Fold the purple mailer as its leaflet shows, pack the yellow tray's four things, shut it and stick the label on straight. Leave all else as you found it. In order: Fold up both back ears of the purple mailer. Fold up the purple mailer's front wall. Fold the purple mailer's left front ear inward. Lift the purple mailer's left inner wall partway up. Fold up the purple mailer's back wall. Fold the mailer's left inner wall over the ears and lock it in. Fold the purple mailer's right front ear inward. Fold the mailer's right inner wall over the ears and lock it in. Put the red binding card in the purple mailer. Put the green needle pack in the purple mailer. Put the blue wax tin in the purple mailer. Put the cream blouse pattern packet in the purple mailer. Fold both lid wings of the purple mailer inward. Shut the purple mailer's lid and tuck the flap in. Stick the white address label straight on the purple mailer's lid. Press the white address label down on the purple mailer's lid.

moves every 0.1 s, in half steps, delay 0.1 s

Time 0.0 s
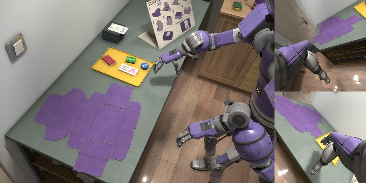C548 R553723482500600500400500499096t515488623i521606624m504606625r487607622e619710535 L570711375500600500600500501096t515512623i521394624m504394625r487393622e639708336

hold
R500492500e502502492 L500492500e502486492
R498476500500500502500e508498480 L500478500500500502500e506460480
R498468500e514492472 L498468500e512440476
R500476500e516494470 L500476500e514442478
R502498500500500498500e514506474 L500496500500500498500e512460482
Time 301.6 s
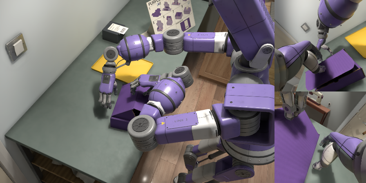C548 R486732437517598495471500404074t515503624i521591625m504591625r488591622e552670476 L517707432468595507593532480034t515478624i521428625m504428625r487428622e517675359

Re501500504 L503516497502500510500e498490509
L496520501502500508500e501504504
R500502498 L490522502500500506500
L486520502
L484518502500500498500
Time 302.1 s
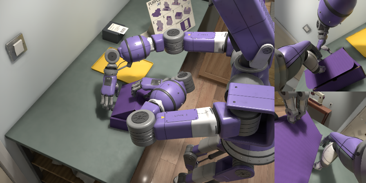C548 R487734436517598495472500404074t514503624i520591625m504591625r488591622e552670477 L517712431461592508590540480036t515479624i521428625m504428625r487428622e515672360

R500500500t501500501i501500500 L482518503498500492500t500498500
L481518505497500488500
Rt502501501 L483512504498500490500
Lt500496500
Rt502500500i501499500m500499500 L496502499t500495500
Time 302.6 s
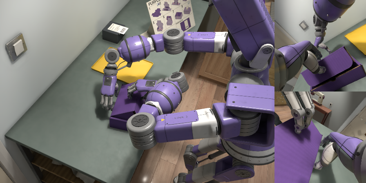C548 R487734436517599495472500404073t513503625i520591625m504591625r488591622e552670477 L513715432468595507592533480038t515481625i521428625m504428625r487428622e516672358

Rt502505500i501496500m500498500 Lt500493500
Rt502509500i500493500m500497500
Rt502509500m500497500 L494504501500500498500t500493499
Rt502506500i501497501m500499500 L490510501499500496500t500493499
Rt502500500i501500501m500501500 L486512502499500496500t500493499
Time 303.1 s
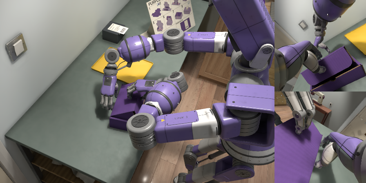C548 R487734436517599495472500404064t513509625i520587625m504588625r488591622e552670477 L513716432469595507593532480037t515480625i521428625m504428625r487428622e516672357

Rt502498500i501501500 L486512502500500498500t500493499
Rt502496500i501501500 L490510501
Rm500501500 Lt500492499
Rt502496500i501501500
Rt502496500i501502500
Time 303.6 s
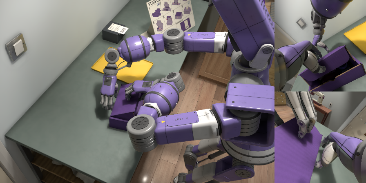C548 R487734436516599495472500404065t513509625i520588626m504589625r488591622e552670477 L512718432471596506593529479035t515479625i521428625m504428625r487428622e516673356

hold
Rt503496500m500501500
L500506500500498502500
L506514499501498506500
L510522498503498512500t500493499e504512509
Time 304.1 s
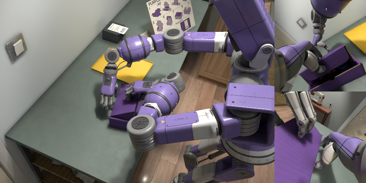C548 R487734436516599495472500404068t512507624i520589626m504590625r488591622e552670477 L512719432471595506593530480034t515477624i521428625m504428625r487428622e516673357

L512522497503500514500t500495499i500499500m500499500r500498500
L512522497503500512500t500496499m500499501
L514524497502500508500t500497499
L514522497t500500499i500496500m500496500r500496500
L514520497499500496500t501500499m500497500r500497500
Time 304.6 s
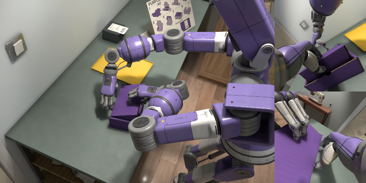C548 R487734436517598495472500404069t513506624i520589626m504590625r488591622e552670477 L516724431462592508590539481040t514480624i521426625m504424625r487426622e518678359

L514518497497500488500t501499499i500496500m500498500
L514518497496500483500t501499500
Rt501498500 L512516499495500481500i500500501
L508518500497500480500t500502500i500501500
Rt500498500i500501500 L504520499497500482500t500502500i500502500m500502500
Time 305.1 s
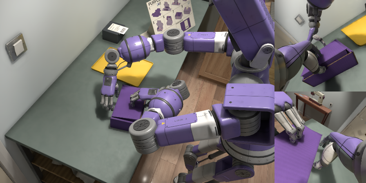C548 R487734436517598495472500404071t515504624i521590626m504590625r488591622e552670477 L519729431475597505595526480043t515480624i521422626m504421625r487424622e519680358

Rt500499500 L504522499497500486500m500503500e499500496
L502514500
Lm500503500
hold
L500500500500500500500m501503500
hold
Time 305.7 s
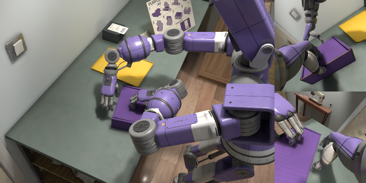C548 R487734436517598495472500404073t515503625i521591626m504590625r488591622e552670477 L520731431480598504596520480044t515482624i521424625m504422625r487424622e518680357

Lm500503500
hold
Lm500502500
L500502500
L500506500500500498500
R500502498 L502508500
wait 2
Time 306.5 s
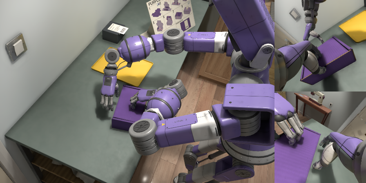C548 R487734436517598495472500404073t515503625i521591626m504590625r488591622e552670477 L520731431480598504596520480043t515482624i521424625m504424625r487424622e519680357

hold
R498476507t500504500i500496500m500495500r500496500 L503482495499500496500
R496450517500504500500t500510500i500490500m500489500r500490500 L503456489
R503432534500516500500t500511500i500489500m500488500r500489500 L494430470m499500500e488460470
R515438542500526500500t500511500i500489500m500488500r500489500 L489430455m500498500e490454451
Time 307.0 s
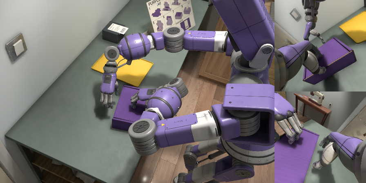C548 R487727438516599495470500405059t515509625i521584626m504583625r488585622e554666484 L520725429482598504596519480042t515482624i521424625m504426625r487424622e517676354

R514460530500520500500t500510500i500488500m500488500r500488500 L489454466e494468462
R507488511t500509500i500488500m500488500r500488500 L497484486
Rt500509500i500487500m500488500r500487500
Rt500510500i500494500m500495500r500494500
Rt500509500i500494500m500496500r500494500
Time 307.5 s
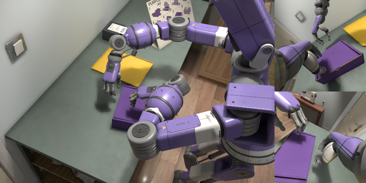C548 R489720443516599493459500409030t515523625i521567626m504566625r488568622e557663492 L519717423482598504596519480043t515482624i521424625m504424625r487424622e516672349

Rt501507498i500494498m500497499
Rt500502500i500498500m500498500
Rt500504499i500497499m500499500 B501498500
Rt501513496i500493498m500497499 B503491500
Rt500501500i501500500m499500500 B506483499
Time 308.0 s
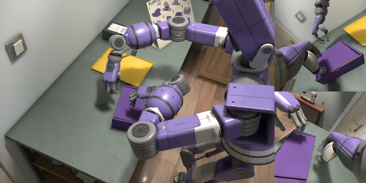C548 R489720444516599494459501409013t515533624i521560625m504562625r488562622e557663493 L519717423482598504596519480043t515482624i521424625m504424625r487424622e516672351

Rt499496501i500503501m500501500 B509476499
B510472498
B510474498
Ri500501500 B508479499
L499500498 B505488500
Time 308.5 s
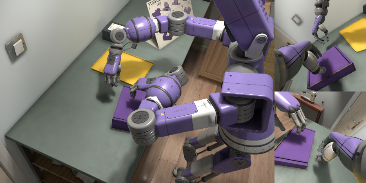C548 R489720459516598493459500409015t515532624i521561625m504562625r488562622e557663507 L519717438482598503596519479043t515482624i521424625m504424625r487424622e516672365

R498498494500500500500
hold
hold
hold
hold
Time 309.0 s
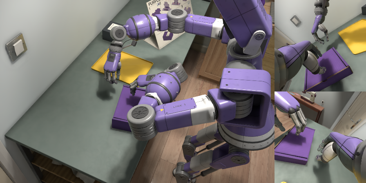C548 R489720460516598493459500409015t515532624i521562625m504562625r488562622e557663508 L518717440482598504596519479043t515482624i521424625m504424625r487424622e516672366

R501502502
hold
hold
hold
R506500531500514508500 L474500505498516499500t500499500i500502500m500502500r500502500
R514500560500528516500 L450500507498532499500t500496500i500505500m500505500r500505500
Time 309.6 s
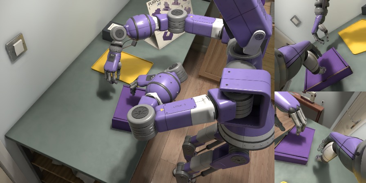C548 R489720460515599493458500409015t515532624i521562625m504562625r488562622e559663511 L518717440482598504596518478043t515482624i521424625m504424625r487424622e516671364

R520500575499534519500 L445498502498538499500i500505500r500505500
R521500571499534519500 L456498497498538499500i500505500m500505500r500505500
R518500570499534519500e572488568 L460498490498538499500t500497500i500505500m500505500r500505500
R518500570499534519500 L463498485499538498500i500505500m500505500r500505500e517468440
R518500568499534519500 L469498483499538498500t500497500i500505500m500505500r500505500e520468441
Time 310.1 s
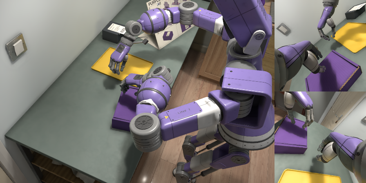C548 R493720480495599491433490427015t515532624i521562625m504562625r488562622e579661532 L506717440485599506583516446031t515477624i521432625m504431625r487431622e519663347

R518500570499534519500 L474498480498538499500t500497500i500505500m500505500r500505500
R518502570501532518500 L479502476497536497500t500497500i500505500m500505500r500505500
R519504572501534518500 L479500475497538497500t500496500i500505500m500505500r500505500
R518500568499534519500 L483500474497538497500i500505500m500505500r500505500
R520502567499534519500 L484498471498538499500t499496500i500505500m500505500r500505500
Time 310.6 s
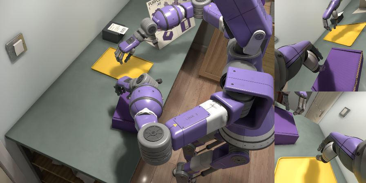C548 R497720499475597496416476451015t515532624i521562625m504562625r488562622e596660541 L499717434490599508559512420019t516473624i521439626m504439625r487439622e524656336

R518502568499534521500 L486500471498538499500t499496500i500506500m500505500r500506500
R518502568501534520500 L488500468498538499500t500496500i500506500m500505500r500506500
R516502570501534518500 L488500468497538497500t500496501i500506500m500505500r500506500
R516500568501534518500 L489498466495538497500t500496501i500505500m500505500
R516502570499534521500 L491498465496538499500t500495500
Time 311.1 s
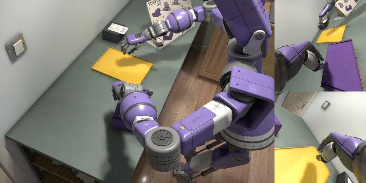C548 R501720517458591506411460478015t515532624i521562625m504562625r488562622e613670543 L496717425495600508529509405005t515467625i521447626m504447626r487448622e528650330

R516502568499534521500 L495500464498538499500t500493499
R516502570501536520500 L497500464497538497500t500493500
R516502568501534520500 L497500464497538497500t500494500
R516502568501534520500 L497500464498540499500t500498500e500504500
R514502569501536520500e523534486 L497500466498538499500t500496498i500502499m500501499
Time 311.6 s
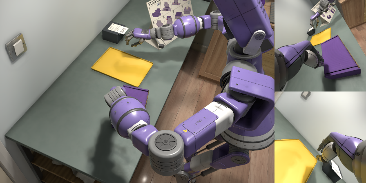C548 R505720534447583519416446503015t515532624i521562625m504562625r488562622e622678541 L495717417499600507499507400000t515461625i521450626m504449626r487449622e529652329

R513502567501534518500 L499498480498524499500i500502499
R514504569499534519500 L500500492
R515504566499534521500 Lt501495499i500501500
R513504567501534520500
R508508570501534518500
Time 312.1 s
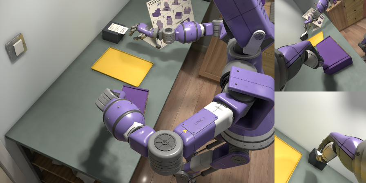C548 R509720555441572538435431530015t515532624i521562625m504562625r488562622e627690535 L495716412501600505481506402000t514461625i521451625m504450625r487449622e529652329

R497518575501534518500e474542474
R478538574502526514500
R461552566500516508500
R471540541
R488514511
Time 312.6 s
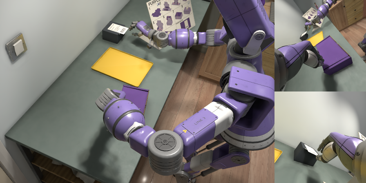C548 R505728573443565551452424543015t515532624i521562625m504562625r488562622e618699529 L495717412501600505481505402000t514460625i521450626m504450625r487449622e529652329

hold
hold
hold
hold
R498498501
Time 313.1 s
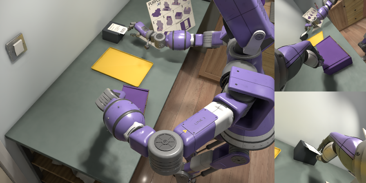C548 R504729575443564551452424543015t515532624i521562625m504562625r488562622e616700528 L494717412501600505481505402000t514460625i521450626m504450625r487449622e529652329

L498502499
hold
hold
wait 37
Lt501497498i500501499
hold
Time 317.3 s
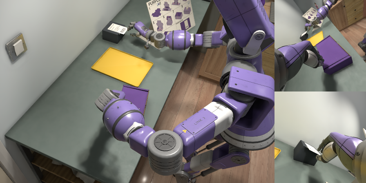C548 R504729575443564551452424543015t515532624i521562625m504562625r488562622e615700528 L494717412501600505481505402000t514460625i521450626m504450625r487449622e529653329

hold
Lt501495499m500501500
R488506503
R468514512 Lt501495499
R459516517 L500500500
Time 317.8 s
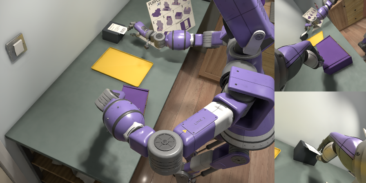C548 R502730575443564551452424543015t515532624i521562625m504562625r488562622e612701526 L494717412501600505481505402000t514461624i521452625m504451625r487449622e529653329

R467508517500502500500
R479502516 Lt501496499
R484500517 Li500499500
R488500511
R493500506
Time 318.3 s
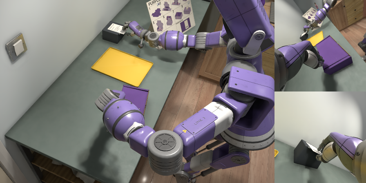C548 R495732580444564552452424543015t515532624i521562625m504562625r488562622e603701524 L494717412501600505481505402000t514461625i521452625m504451625r487449622e529653329

hold
Lt500496498
Rt500504500i500496500m500496500r500494500
hold
Rt500504500i500496500m500496500r500494499
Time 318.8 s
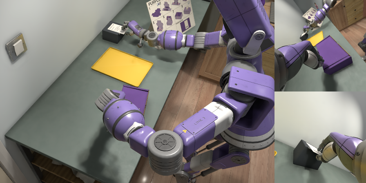C548 R494732580444564552452424543010t515534624i521559625m504559625r488558622e603701524 L494717412501600505481505402000t514461624i521452625m504451625r487449622e529653329

Rt500504500i500495500m500496500r500494499
Rm500496500r500495500
Rt500504500i500498500m499500500r500496500
Rt500502499m500499499r500499500
Rt501507498i500497499m500499499r500498499
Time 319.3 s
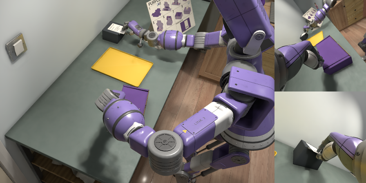C548 R494731580444564552452423543007t514535625i521556626m504557625r487553622e603701524 L494717412501600505481505402000t514461624i521452625m504451625r487449622e529653329

Rt501509497i500495498m500498499
hold
hold
Rt501508498m500497500r501497499
Rt501509497m500497499
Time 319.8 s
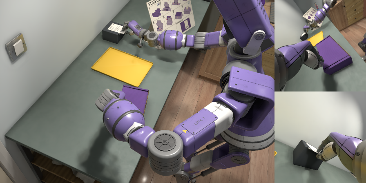C548 R494731580443564552452423543004t515537624i521554625m504556625r487554622e603701524 L494717412501600505481505402000t514461624i521452625m504451625r487449622e529653329

Rt501510497i499495499r501496498
Rt501511496i499495498m500496498
R501490502
R499466502
R497448503t501508498i500496499
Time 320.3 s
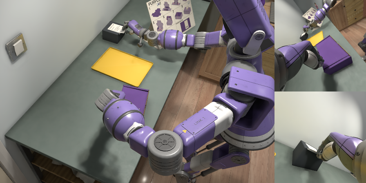C548 R494730580444564552452423543000t515539623i520552624m504555624r488554622e603701524 L494717412501600505481505402000t514461624i521452625m504451625r487449622e529653329

R491440504e502470524
R485442506i500496499r500501500
R479442508i500494498 Li500498500
R479442508t500506498m501498499
R479430508
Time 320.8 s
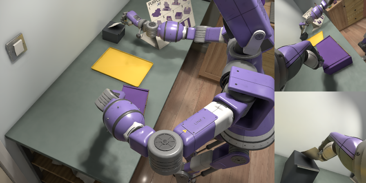C548 R491714582444564552452424543000t515541623i521553625m504554624r488551621e603695529 L494717412501600505481505402000t514461624i521452625m504451625r487449622e529652329

R478422495500498500500 Li501498500
R476412473502496499500m500497499e491462519
R475410451504496499500e490464517
R474416439504496499500e484472510 Li500498500
R474420432504496499500e479478506 Li500498500
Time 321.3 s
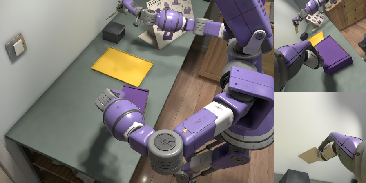C548 R484690573443564551451423541000t515541623i521552625m504554624r488552621e599684534 L494717412501600505481505402000t514461624i522452625m504451625r487449622e529653329

R474418432504494499500e473478501 Li500498500
R474420430504494499500e468478498
R473420428504494499500e464476495
R476426424504494499500e463478491
R480432416504494499500e462482489
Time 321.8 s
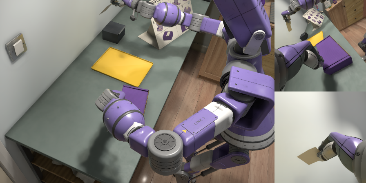C548 R477668554441562551448422535000t515541623i521552625m504554624r488552621e590678533 L494717412501600505481505402000t514461624i521452625m504451625r487449622e529652329

R488448408506494498500e465488486
R494464398506492498500e469498483
R501480394506492500500e475504482
R510504396506492498500
R518518396508492498500
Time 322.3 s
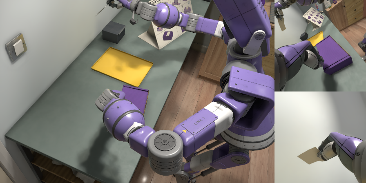C548 R476661527438560550445421527000t515541623i521552625m504553624r488552621e583678529 L494717412501600505481505402000t514461624i521452625m504451625r487449622e529652329

R523534397508492498500
R526542400506494498500e491532475
R527546404506494498500e491532475
R527548404506492498500e490534471
R529550404505492497500e489538466
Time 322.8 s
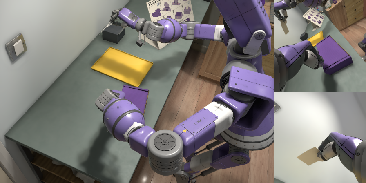C548 R483671501435558550443420518000t515541623i521552625m504553624r488552621e580687522 L494717412501600505481505402000t514461624i521452625m504451625r487449622e529653329

R527546404506494498500e487536460
R527548404506494498500e487534458
R527548404506492498500 Lt500497499
R527548404505492497500
R528548402506492498500
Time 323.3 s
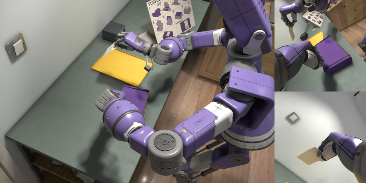C548 R490684475433556548440420510000t515541623i521552625m504553624r488552621e577697510 L494717412501600505481505402000t514461624i521452625m504451625r487449622e529652329

R527546404506494498500e488530445
R527548404506494498500e487528443 Lt501496499
R529548404506492498500e491528440
R527548406505492497500t499506498e494528439
R529548404505492497500e495526435
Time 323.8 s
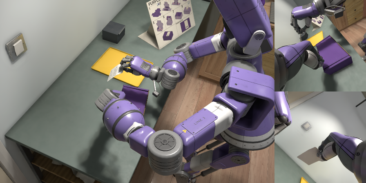C548 R498697449430555547439421502000t515541623i521552625m504553624r488552621e575705494 L494717412501600505481505402000t514461624i521452625m504451625r487449622e529652329

R522536426504494499500e497518449
R511518462
hold
hold
hold
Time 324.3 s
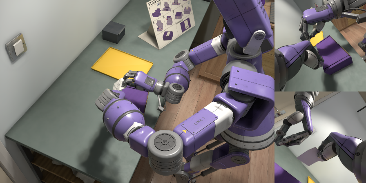C548 R501701439429554546439421499000t515541623i521552625m504553624r488552621e574708488 L494717412501600505481505402000t514461624i521452625m504451625r487449622e529652329

hold
R510516499 L506514530
R523532500500502500500 L510526555
R532538498 L510522547
R538528494
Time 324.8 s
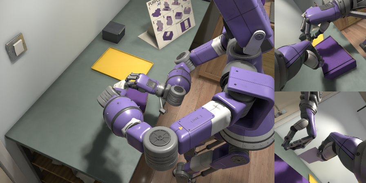C548 R505706439430554546439421500000t515541623i521552625m504553624r488552621e578711488 L496720419501600505481505402000t514461624i521452625m504451625r487449622e525654334

R539526490
R537528490
R537532492e538526494
R534530495e540526494
R520518497
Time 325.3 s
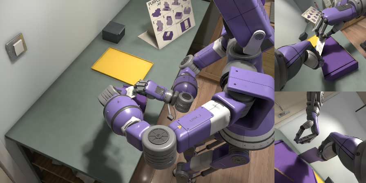C548 R515714437430554546439421499000t515541623i521552625m504553624r488552621e586716486 L496720420501600505481505402000t514461624i521452625m504451625r487449622e525654334

R506506498
hold
hold
R505510497 L510506545
R513522493 L517512589e462498562
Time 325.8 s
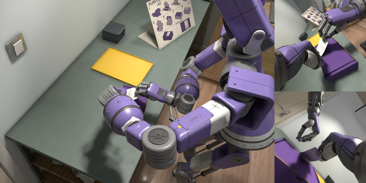C548 R516715436430554547439421499000t515541623i521552625m504553624r488552621e587717486 L496720420501600505481505402000t514461624i521452625m504451625r487449622e525654334

R513528495 L520526602e460502575
R512528497 L516532587e468510568
R510528497 L511524551
R510528497
R508516498 L500500500
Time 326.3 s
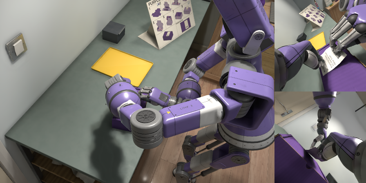C548 R519722435430554547439421499000t515541623i521552625m504553624r488552621e590719485 L500726440501600505481505402000t514461624i521452625m504451625r487449622e517656350

hold
hold
hold
R492484502 L495494474
R484470502500498500500 L491486451
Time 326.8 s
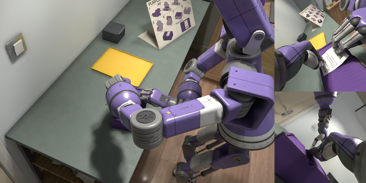C548 R519723435430554547439421500000t515541623i521552625m504553624r488552621e590719485 L500726438501600505481505402000t514461624i521452625m504451625r487449622e518656348

R480464501 L487484441
R480464503e478486504 L487484441
R481464505500502500500e477486500 L490486447
R478468504500504500500e480488495 L489486451
R478474504500506500500 L491490459
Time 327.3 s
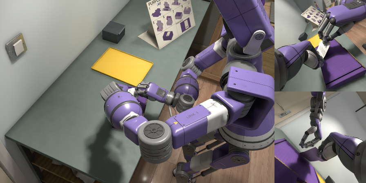C548 R513713436430554547439421500000t515541623i521552625m504553624r488552621e585716485 L497722424501600505481505402000t514461624i521452625m504451625r487449622e524655337

R482482503500508500500 L494490469
R499502498 L498496484
R515520496t498505498m500497498e522516490 L499498502
R524528496e536524488 L505504534
R522528496e531520492 L512510563e474496542
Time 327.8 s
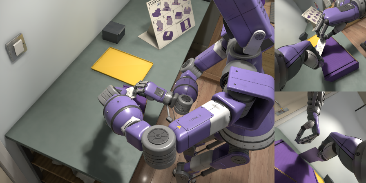C548 R514714436432554549439421502000t515541623i521552625m504553624r488552621e586717483 L496721421501600505481505402000t514461624i521452625m504451625r487449622e525654334

R516526498 L516514578
R514528496 L515518581
R514534496 L512522563
R515536496 L509520541
R510522497 L505512519
